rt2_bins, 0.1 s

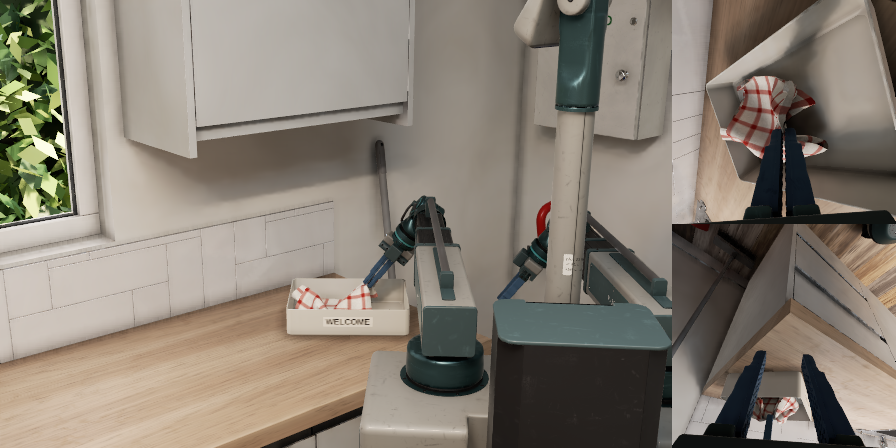R 636 25 1011, 14 55 -82, -98 21 -2, 40. L 722 346 1016, 13 58 -80, -14 -79 -60, 3. Camera -1239 206 1742, 95 11 -28, 11 -99 0

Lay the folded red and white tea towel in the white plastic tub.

0 128 128 128 128 128 128 127 128 127 128 128 128 128 255
